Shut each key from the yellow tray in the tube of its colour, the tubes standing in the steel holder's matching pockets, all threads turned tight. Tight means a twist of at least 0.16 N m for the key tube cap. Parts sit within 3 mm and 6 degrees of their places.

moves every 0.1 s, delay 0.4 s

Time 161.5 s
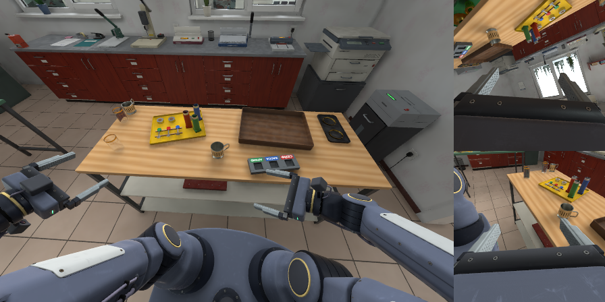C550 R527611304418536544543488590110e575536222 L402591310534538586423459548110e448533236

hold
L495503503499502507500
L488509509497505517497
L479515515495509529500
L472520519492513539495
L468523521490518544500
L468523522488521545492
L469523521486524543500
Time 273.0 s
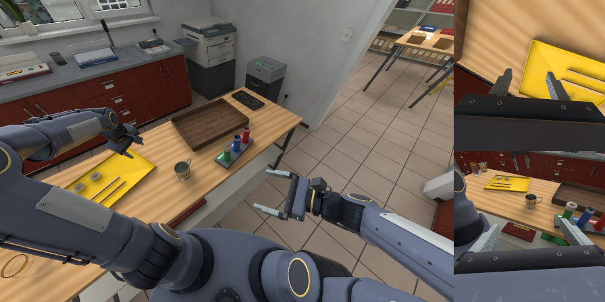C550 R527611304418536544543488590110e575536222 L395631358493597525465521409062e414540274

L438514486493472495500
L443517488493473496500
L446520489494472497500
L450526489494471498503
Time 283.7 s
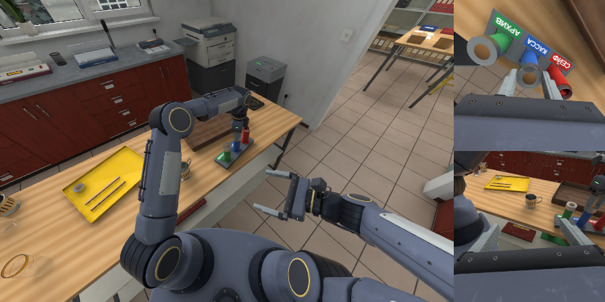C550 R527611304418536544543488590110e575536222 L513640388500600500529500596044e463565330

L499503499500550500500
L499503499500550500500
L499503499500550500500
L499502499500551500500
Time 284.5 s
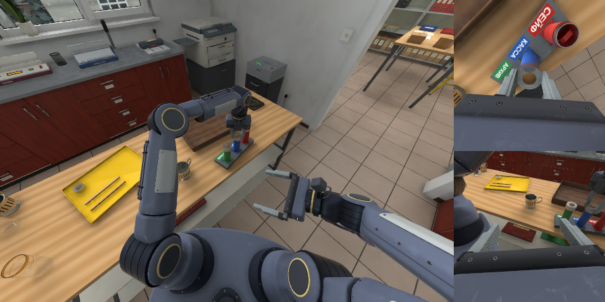C550 R527611304418536544543488590110e575536222 L513640388500600500599500485044e458569333

L499503499501551501500
L499503499500550501500
L499502499500550501500
L498502499500550501500
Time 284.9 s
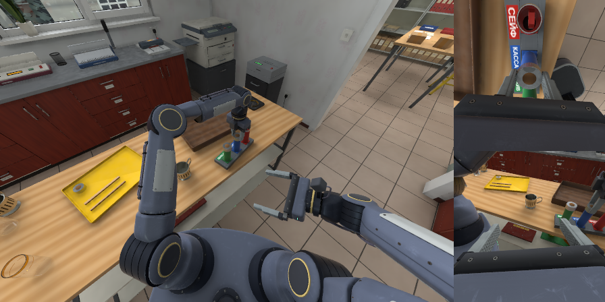C550 R527611304418536544543488590110e575536222 L513640388501600500566500424044e456571334

L498503499500550501500
L498503499500551501500
L498502499500550501500
L498502499500551501500
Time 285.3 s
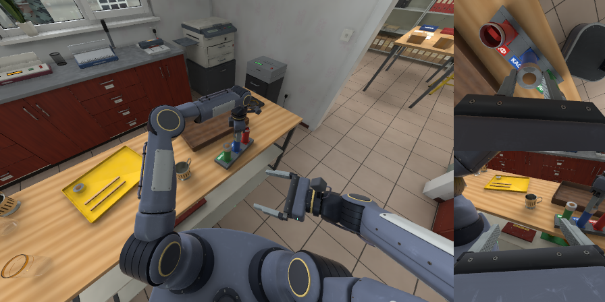C550 R527611304418536544543488590110e575536222 L513640388501600500499500400044e455573335

L499503499501551501500
L499503499501550501500
L499503500500551501500
L499503500500551501500
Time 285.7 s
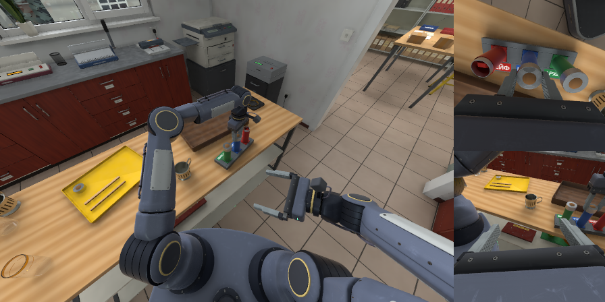C550 R527611304418536544543488590110e575536222 L513640388501600500435500424044e454575336

L498503499500551501500
L498503499501551500500
L498503499501550500500
L499503499500537501500
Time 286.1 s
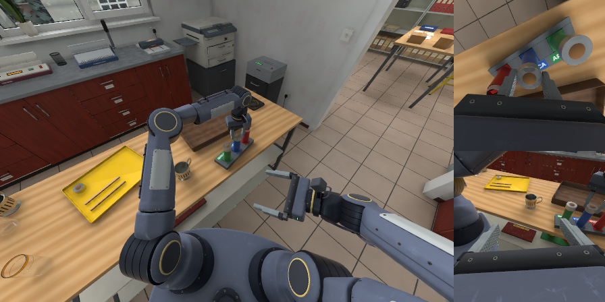C550 R527611304418536544543488590110e575536222 L513640388500600500401500486044e453577337

L499503500500519501500
hold
hold
L499499499500500500500
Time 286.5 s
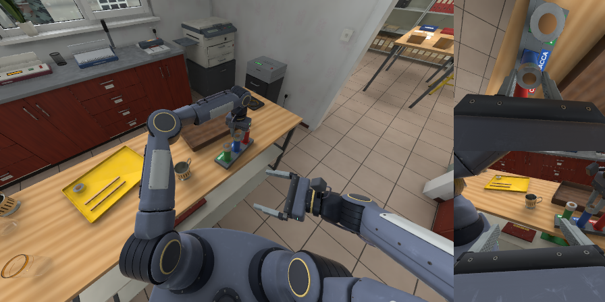C550 R527611304418536544543488590110e575536222 L513640388501600500416501554044e452578338

hold
hold
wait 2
L499499499500500500510
L500499499500500500509
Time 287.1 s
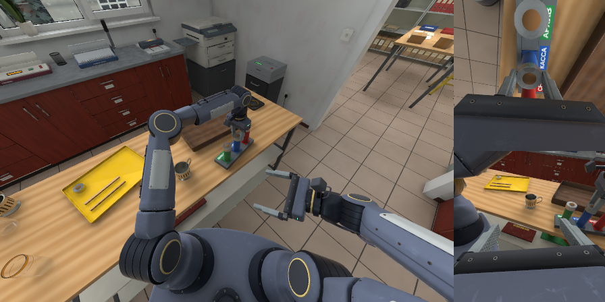C550 R527611304418536544543488590110e575536222 L513640388501600500426501567044e452579338

hold
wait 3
L499501500500490500500
L498502499500469500500
L498502499500451500500
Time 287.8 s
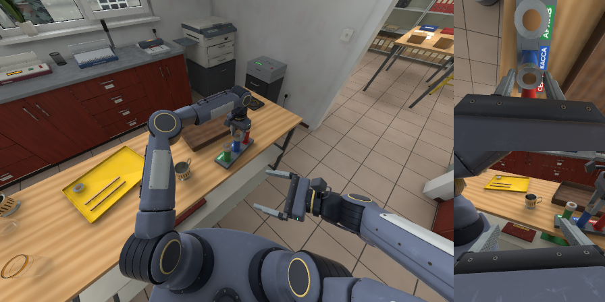C550 R527611304418536544543488590110e575536222 L513640388501600500426501567053e452579338

L499501499500444500500
L500500499500443500500e503495497
L500499499500442500500
L499499499500443499500
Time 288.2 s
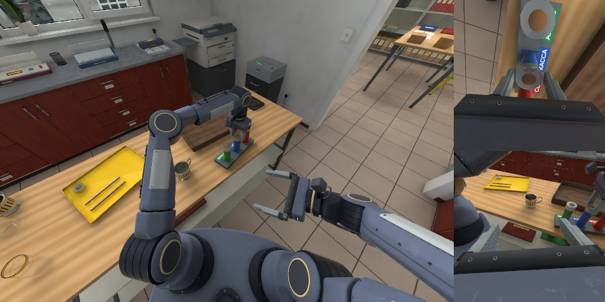C550 R527611304418536544543488590110e575536222 L513641388500600500415501552053e452578338

L499499499500443499500
L500499499500443500500
L500499499500442500500
L499499499500444500500e504495497
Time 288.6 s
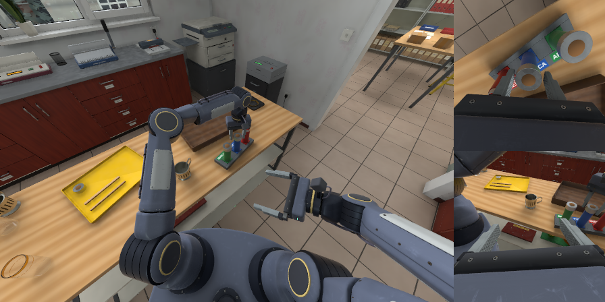C550 R527611304418536544543488590110e575536222 L513641388500600500404500474053e454576337

L499499499500443499500
L500499500500443499500
L500499499500442499500
L500499499500442500500
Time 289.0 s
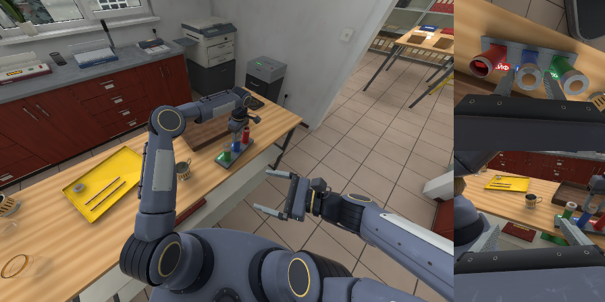C550 R526611304418536544543488590110e575536222 L513641388500600500453500412053e456572335

L499499499499444500500
L499499499499443499500e506496497
L499499499500443499500
L500499499500443499500
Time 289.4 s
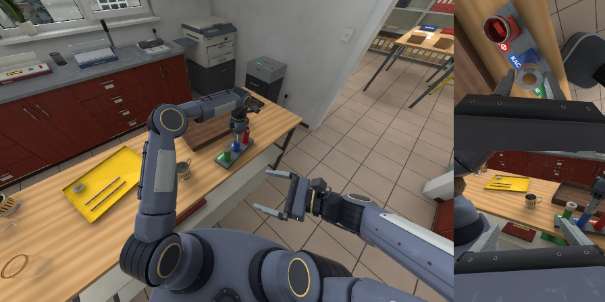C550 R527611304418536544543488590110e575536222 L513641388500600501533500405053e458569333

L500499499500443500500
L499499499500443500500
L499499499500443500500e506496496
L500499499500442499500
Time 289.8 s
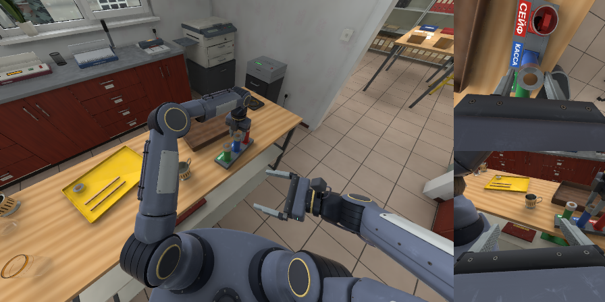C550 R527611304418536544543488590110e575536222 L513641388500600500591500458053e461566331

L499500500500443499500
L500500499500443499500
L500499499500443499500
L499499499500444500500
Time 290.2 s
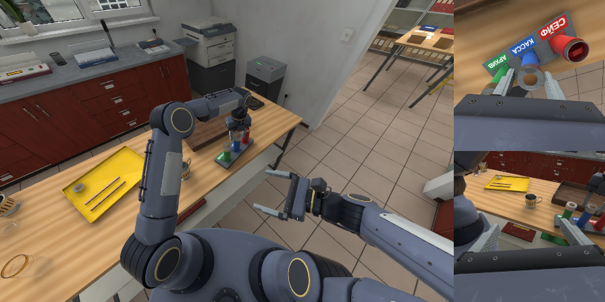C550 R526611304418536544543488590110e575536222 L513641388500600500593500538053e464564329

L499499499500444500500
L500499499500443499500
L499499499500442499500e508498496
L499499499500449500460
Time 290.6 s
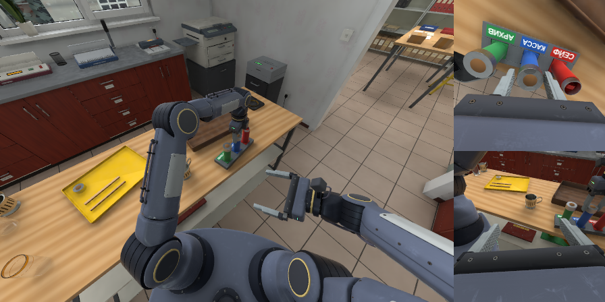C550 R526611304418536544543488590110e575536222 L513641388500600500536500593053e468562326

L499500499500463500460
L500499499500479500460
L499500500500490500500
L499499500500508500460
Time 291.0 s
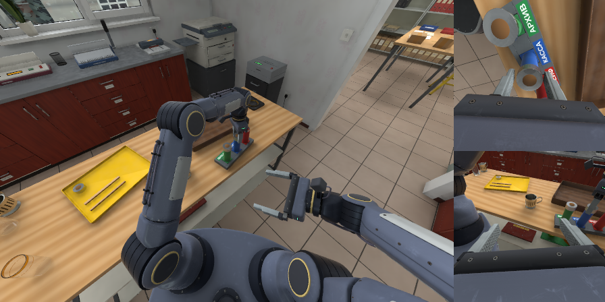C550 R526611304418536544543488590110e575536222 L513641388500600500457500590053e472560324

L499499499500532500490
L499499499500551500490
L499499499501557500490
L499499499501559500500
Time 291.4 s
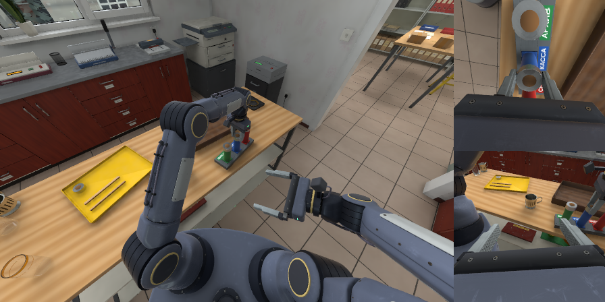C550 R526611304418536544543488590110e575536222 L513641388500600500427500568044e474560323

L499499499500559500500e488505508
L499499499500558501500
L499499499500558501500
L499499499500558501500
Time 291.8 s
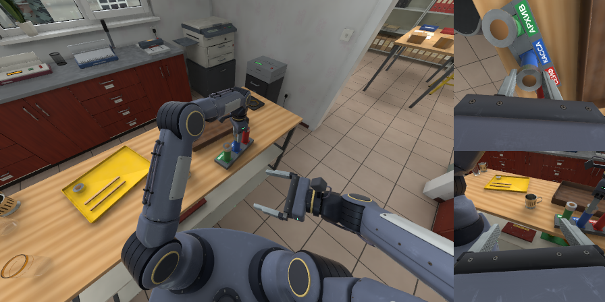C550 R527611304418536544543488590110e575536222 L513641388500600500477500597044e471561325

L499500499500557501500
L499500499500557501500e490508508
L499500499500558501500
L499500499500559501500
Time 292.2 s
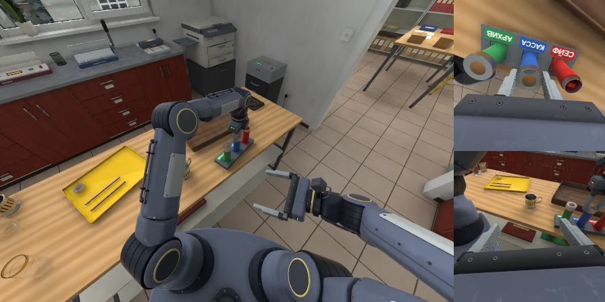C550 R526611304418536544543488590110e575536222 L513641388500600501558499581044e466562327

L499500499500558501500
L499500499500558501500
L498500499500558501500
L498499499500557501500
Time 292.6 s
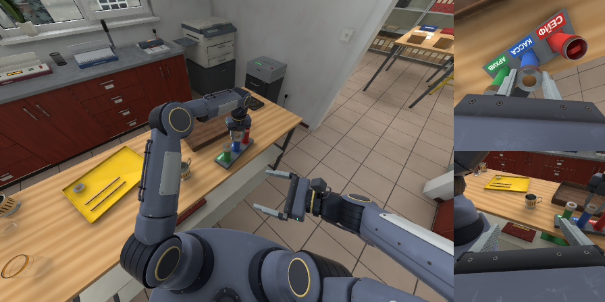C550 R526612304418536544543488590110e575536222 L513642388501600501599499512044e462565330

L499499499501558501500e493509506
L499500499501558501500
L499500499501557501500
L499500500501559501500
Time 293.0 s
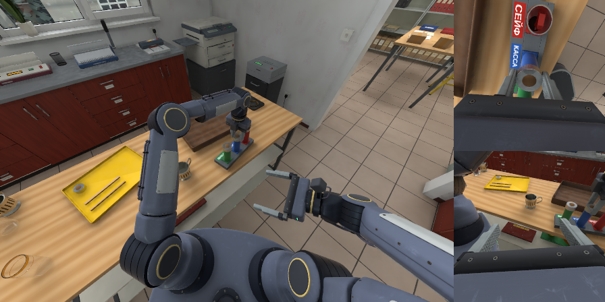C550 R526612304418536544543488590110e575536222 L513642388501600500576499435044e459568332

L499500500501558501500
L498499500501558501500
L499499500501558501500e494510505
L499500499501558501500
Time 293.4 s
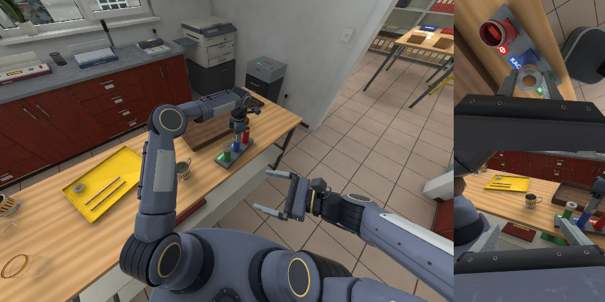C550 R527611304418536544543488590110e575536222 L513642388501600500503500400044e457571334

L499499499500559500500
L499499499500558500500
L499499499501558501500
L499499499501557501500
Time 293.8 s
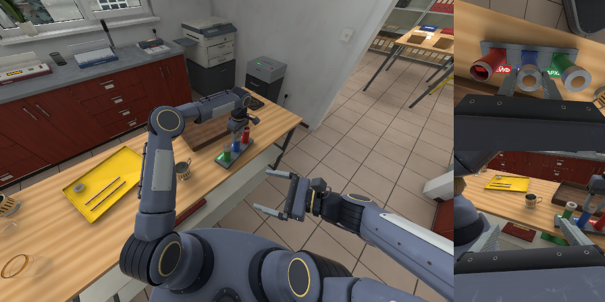C550 R527611304418536544543488590110e575536222 L513642388500600500429500430044e455574336

L499499499500559501500e497510505
L499499499500548501500
L499499499500525500500
hold
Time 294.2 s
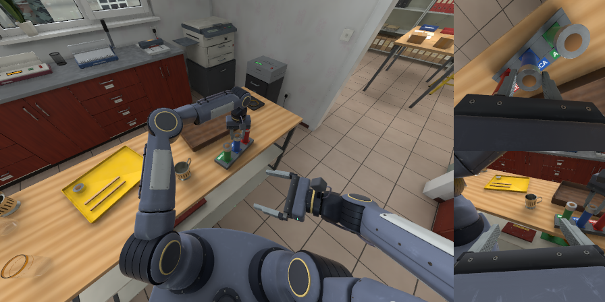C550 R527611304418536544543488590110e575536222 L513642387501600500400501506044e453576337

L499499499500501501500
hold
hold
L499499499500500500510
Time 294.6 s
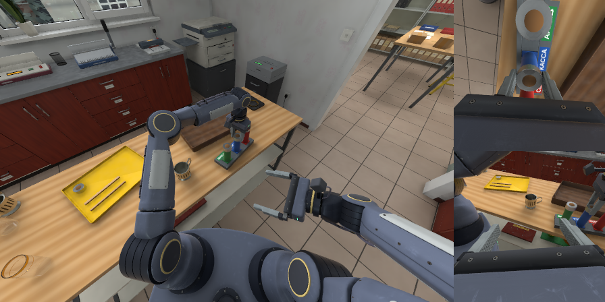C550 R526612304418536544543488590110e575536222 L513642388501600500424500565044e451579338

L499499499500500500509
hold
hold
L500499499500490500500
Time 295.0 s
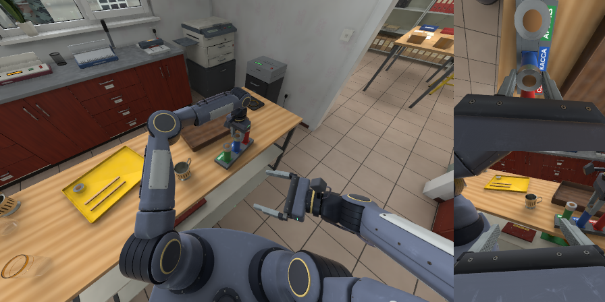C550 R526612304418536544543488590110e575536222 L513642388501600500424500565044e451579339

L500499499500469500500
L500499499500451500500
L500499499500443500500
L499499499500443499500e503496498
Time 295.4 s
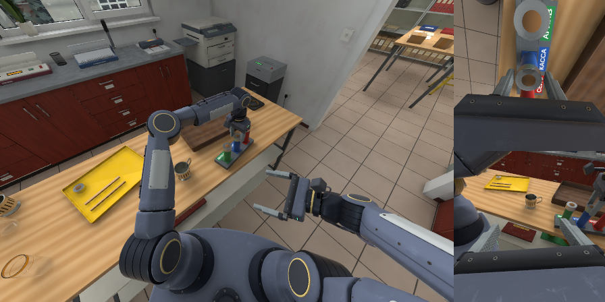C550 R527612304418536544543488590110e575536222 L513642388501600500424500565053e451579338

L500499499500443499500
L499500499499444499500
L500499499500443500500
L499499500500443500500
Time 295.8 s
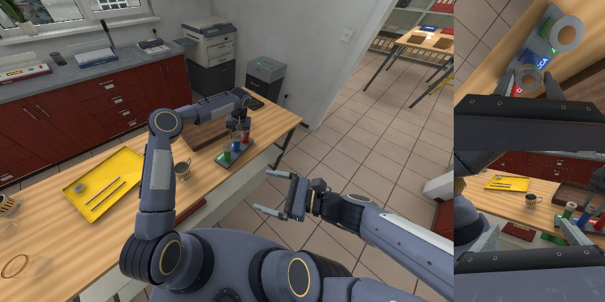C550 R527612304418536544543488590110e575536222 L513642388500600500400500502053e453577337

L500499499500444499500
L499499499500443499500e503495498
L500499499500443500500
L500499499499444500500
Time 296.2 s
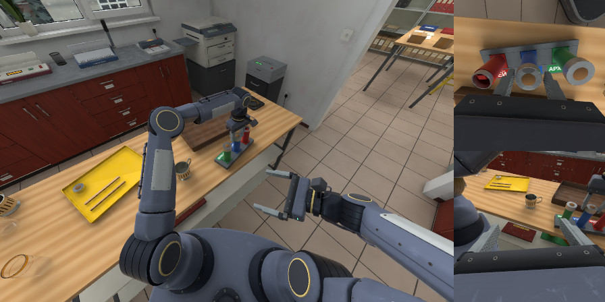C550 R527611304418536544543488590110e575536221 L513642387500600500429500429053e454574336

L500499499500443499500
L499499499500443499500
L499499499500443499500
L499499499500443499500
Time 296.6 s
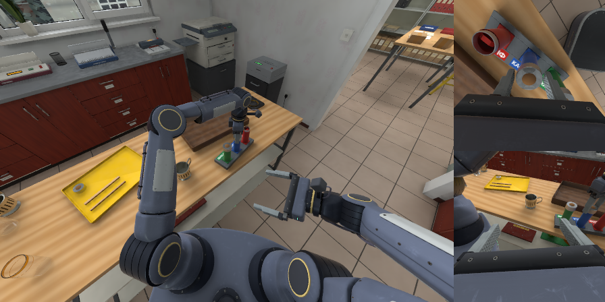C550 R527611304418536544543488590110e575536222 L513642388500600500502500400053e456571334

L500499499500443500500e506496497
L500499499499443500500
L499500499499443499500
L499499500500443499500
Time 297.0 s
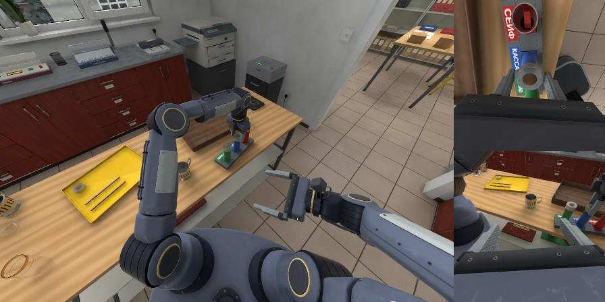C550 R527611304418536544543488590110e575536222 L513642388500600500574500432053e459568332

L499499499500443500500
L500499499500443500500
L500499499500444499500
L499499499500443499500
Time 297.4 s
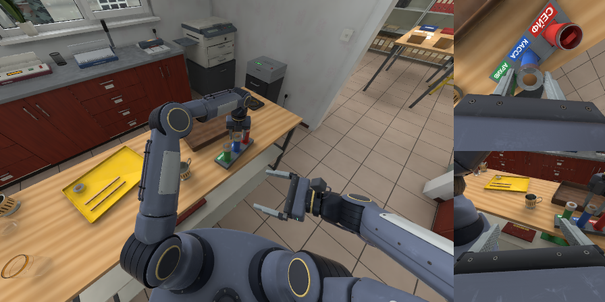C550 R527612304418536544543488590110e575536222 L513642388500600500600500507053e462566330

L499499499500444499500
L500499499500443500500e508498496
L500499499500443500500
L499500499500443500500
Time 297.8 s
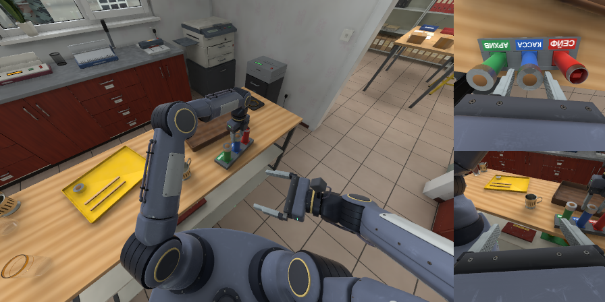C550 R526612304418536544543488590110e575536222 L513642388500600500564500577053e466563328

L499499499500442499500
L499499499500449499460
L499499500500464500460
L500500499500479500460
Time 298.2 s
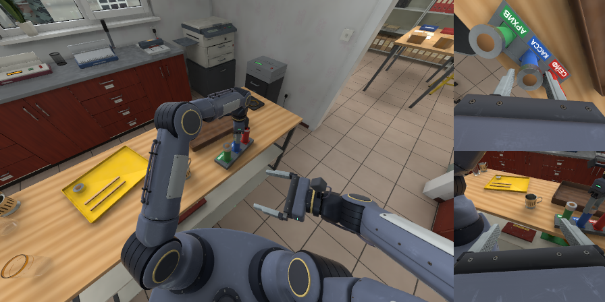C550 R527611304418536544543488590110e575536222 L513642388500600500488500599053e469562326

L500500499500490500500
L499499499500507500460
L499499499500531500490
L499500499500549500490
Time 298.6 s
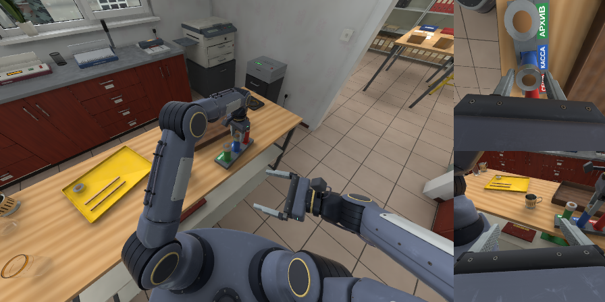C550 R526611304418536544543488590110e575536222 L513642388500600500432500573050e473560323

L499500499500555500490
L499499499500557500500e487505508
L499500499500556501500
L499500499500557501500
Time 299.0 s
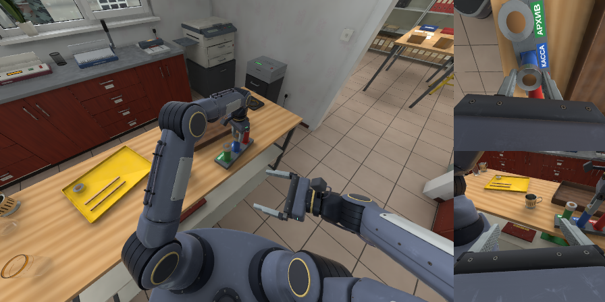C550 R526611304418536544543488590110e575536222 L513642388500600500450500587044e473560324

L499500499500556501500
L498500499500556500500
L499500499500556501500
L499500499500557501500
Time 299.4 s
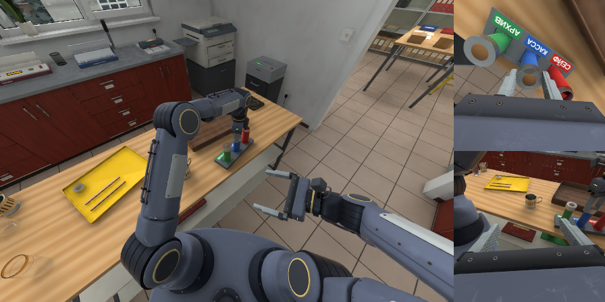C550 R527611304418536544543488590110e575536222 L513642388500600500529500596044e468562326

L499500499500556501500e491508507
L498500499500557501500
L498500499501555501500
L499500499501557501500
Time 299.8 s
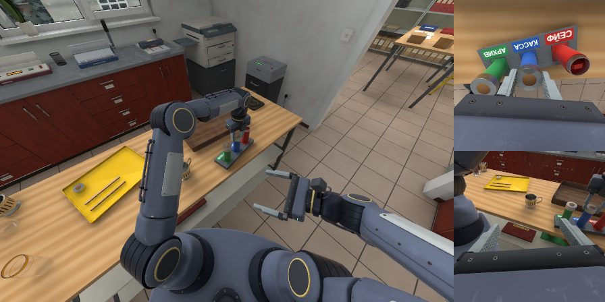C550 R527611304418536544543488590110e575536222 L513642388501600500589499546044e465564328

L499500499500556501500
L499500499500556501500e493509506
L499500499501556501500
L499499499501557501500
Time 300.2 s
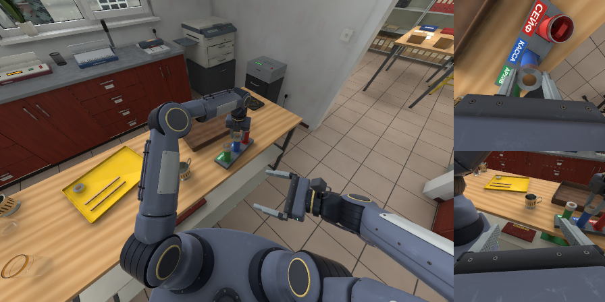C550 R527611304418536544543488590110e575536222 L513642388501600500595499468044e461566331

L499500500501556501500
L499500500500556501500
L499499500501556501500e494509505
L499499500501555500500
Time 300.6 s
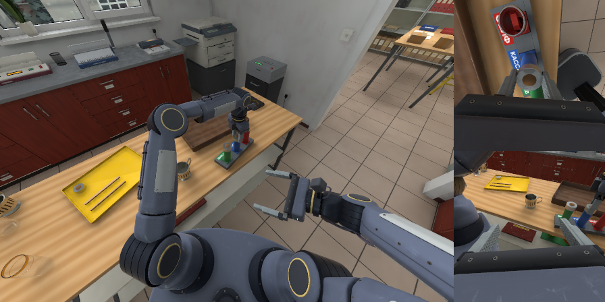C550 R527611304418536544543488590110e575536222 L513642387501600500542500409044e458569333

L499499499501556500500
L499500499501556501500
L499500499501556501500
L499499500501556500500
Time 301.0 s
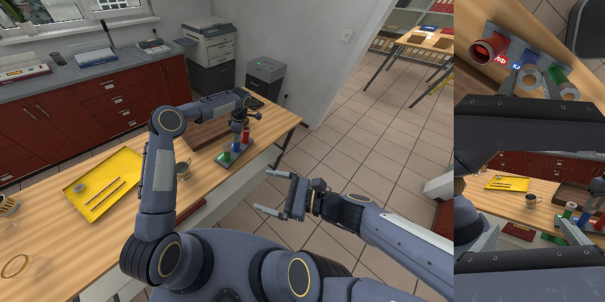C550 R527611304418536544543488590110e575536222 L513642388500600500464500407044e456572335

L499499500500557500500e495510505
L499499500501546501510
L499499499501525500509
L499499499501508500500
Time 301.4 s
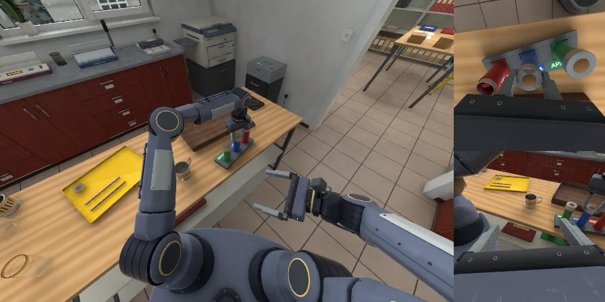C550 R526611304418536544543488590110e575536222 L513642387500600500408500461044e454575336

L499499500500501500500
hold
hold
L500500498500489500500
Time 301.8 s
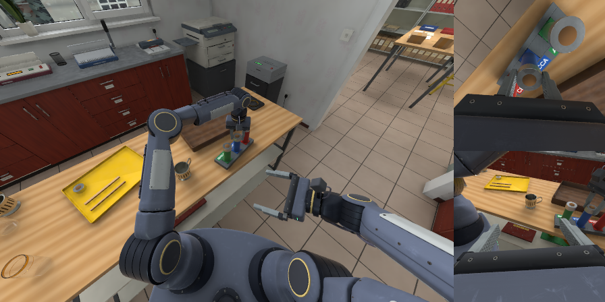C550 R526612304418536544543488590110e575536222 L513642387501600500401501513044e452577338

L500499499500468500500
L500499499500450500500
L500499499500443500500e504495497
L499499499500448500460
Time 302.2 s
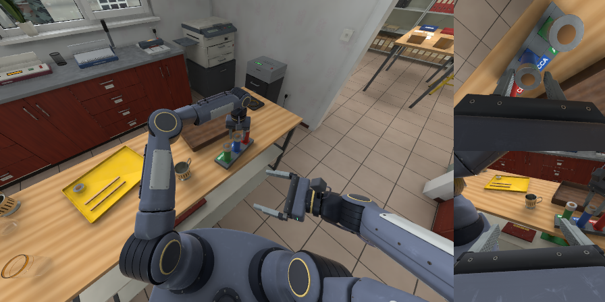C550 R527612304418536544543488590110e575536222 L513642388500600500401500512053e452578338

L500499499500463499460
L500499499500477499460
L500499499500490500460
L499499499500503500490
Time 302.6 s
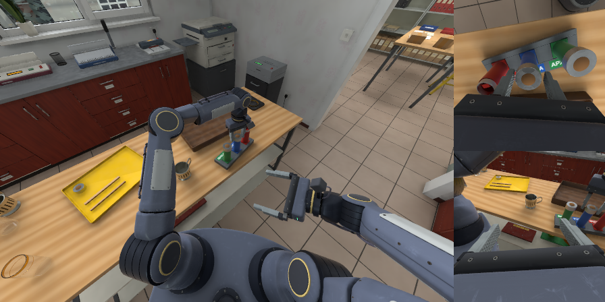C550 R527611304418536544543488590110e575536222 L513642388500600500416500446053e454575337

L499500499500518500490
L499500499500528500490
L499500499500532501500
L499500499500527501500
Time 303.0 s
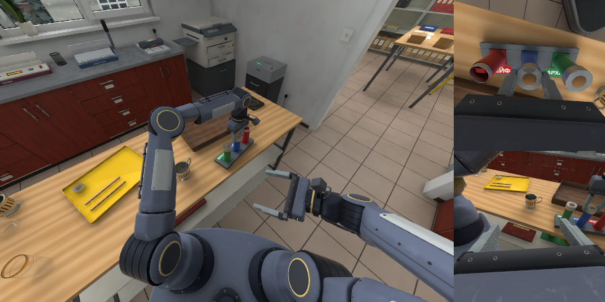C550 R527611304418536544543488590110e575536222 L513642388500600500434500424044e455574336

L499500499500515500500
hold
hold
hold
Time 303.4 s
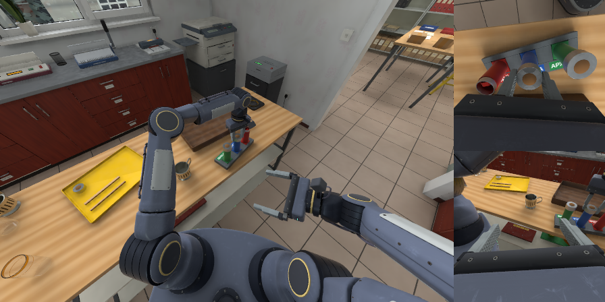C550 R527611304418536544543488590110e575536222 L513642388500600500411500455044e454575336

hold
L499500499500518501504
L499500499500535501500
L499500499500539500500e496508504
L498500499500534500500
L498500499500527501500
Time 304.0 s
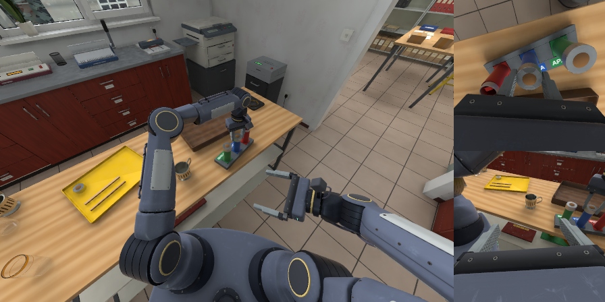C550 R527611304418536544543488590110e575536222 L513642388501600500408501462044e454575337

L499500499500522501500
L499500499500514500504
hold
hold
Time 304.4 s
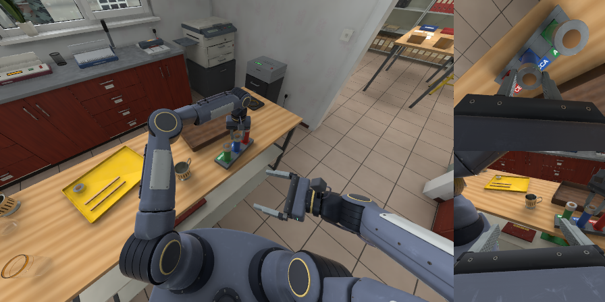C550 R527611304418536544543488590110e575536222 L513642388501600500400501509044e452577338

L499499499500501500517
hold
hold
hold
